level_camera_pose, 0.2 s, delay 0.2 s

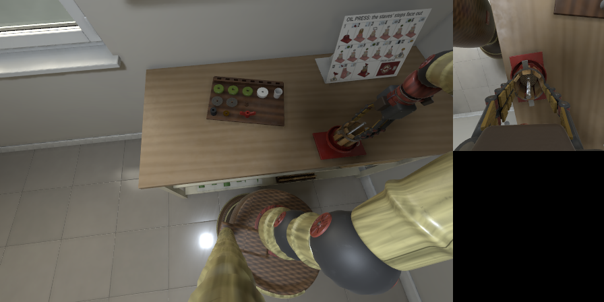R 519 595 331, 0 100 0, -1 0 100, 69. Base. Camera 779, 0 93 36, 100 0 0
R630649333500600500499500600069 B500500500

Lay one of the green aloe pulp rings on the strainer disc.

R628644333500600500500500600069
